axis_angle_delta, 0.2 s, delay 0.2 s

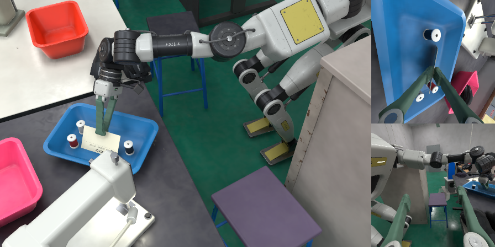R 536 -157 227, -18 98 -7, 98 18 9, 124. L 895 260 65, 42 45 -79, 54 57 62, 0. Camera 932 1087 1023, -23 -60 -77, -92 38 -2

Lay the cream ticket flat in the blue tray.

right position: 0.0 0.0 0.0
left position: 0.0 0.0 -0.1; rotation: -0.45 -0.01 -0.89 0.2; gripper: 3.0
